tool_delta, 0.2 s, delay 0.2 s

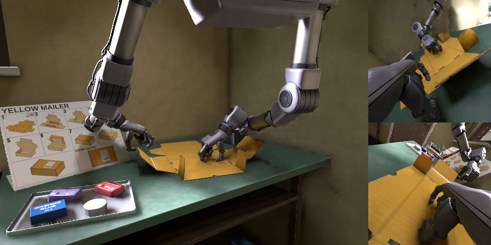R 101 335 957, -10 99 -3, -95 -11 -28, 25, tips 16 20 109, 23 75 110, 5 44 74, -11 40 66, -27 38 59. L -186 281 981, 17 98 5, -95 18 -27, 26, tips 16 -18 108, 23 -75 109, 5 -44 74, -11 -40 66, -27 -38 59. Base. Camera 1109, 0 17 99, 100 3 0

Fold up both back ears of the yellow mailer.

R437487464499500501501t500499500i500500500m500500500r500500500l500500499 L481458543494500500500t500500500i500501500m500500499r500500500l500500500 B500500500
